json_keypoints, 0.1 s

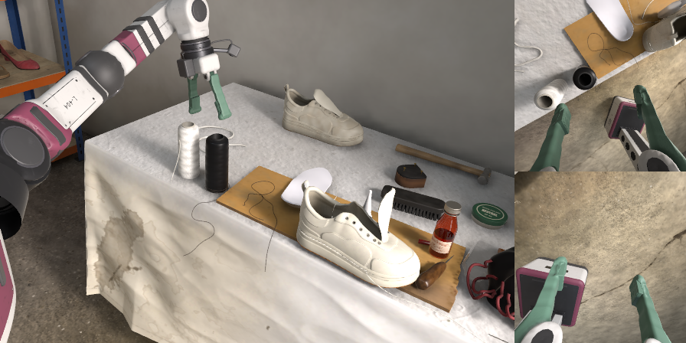R 467 -212 536, 0 0 -100, 0 -100 0, 100. L 375 603 820, 19 -17 -97, 53 -81 25, 100. Camera 328 -384 1262, 14 85 -52, 99 -13 6
{"right": {"points": [466.5, -211.9, 656.1, 466.5, -151.9, 536.1, 466.5, -271.9, 536.1]}, "left": {"points": [352.4, 623.5, 936.1, 407.1, 554.3, 835.0, 343.7, 651.7, 805.2]}}

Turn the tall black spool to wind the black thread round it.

{"done": true}
